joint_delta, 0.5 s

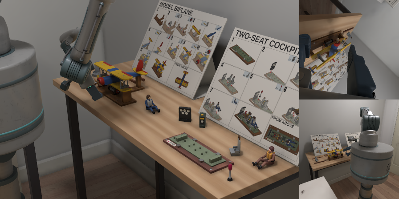R joints 53 66 138 93 67 -141, 360 -58 140, 67 65 -37, -5 54 84, 90. Torso joints 337. Base. Camera -704 -1334 726, 68 62 -39, 66 -75 -4

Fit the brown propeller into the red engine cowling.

done
